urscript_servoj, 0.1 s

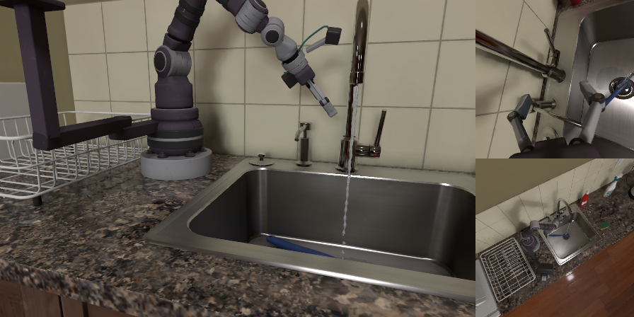R joints 22 27 1 109 -42 16 -15, 336 39 1075, 50 51 -70, 39 -85 -35, 76. Camera 372 -651 1115, -31 92 -23, 95 32 0
servoj([0.3773, 0.4783, 0.0171, 1.9081, -0.7398, 0.2765, -0.2637])
rq_move(44)

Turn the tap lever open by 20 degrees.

halt
